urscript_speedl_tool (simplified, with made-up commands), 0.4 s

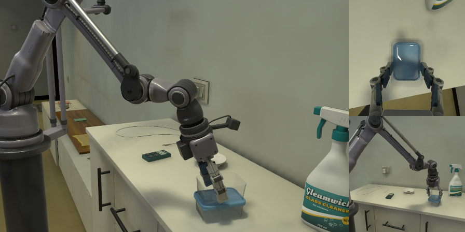R 102 339 653, 34 93 9, 27 0 -96, 68. Camera 407, 1 25 97, 100 -3 0

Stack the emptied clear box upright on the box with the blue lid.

speedl(in_tool([-0.002, 0.000, 0.006, 0.00, 0.00, 0.00]), a=5)
rq_move(35)
